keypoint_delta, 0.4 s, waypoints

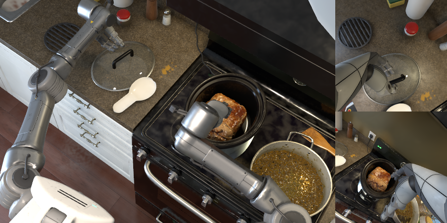R 184 1139 633, 0 100 0, 59 0 81, 104, tips 9 -10 133, 25 112 135, 7 113 135, -11 113 131. L -135 1370 1137, 70 67 -24, 51 -71 -48, 32, tips 15 -27 134, 25 -75 135, 6 -75 135, -11 -75 131. Camera 1487, 4 86 51, 100 -5 0

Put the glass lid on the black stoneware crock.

R500500500500500500500500500 L503513503507494505500501506t500500501i500500500r500499500
